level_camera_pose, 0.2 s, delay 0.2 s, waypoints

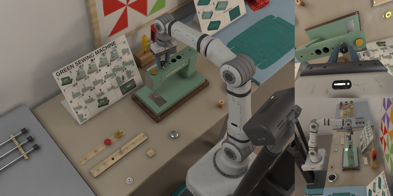R 76 1024 1001, 1 100 -1, -87 0 -50, 35. Base. Camera 2079, 0 79 61, 100 0 0
R519756500501600499413500450035 B500500500

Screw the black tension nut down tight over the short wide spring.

R519756500501600499410500457000
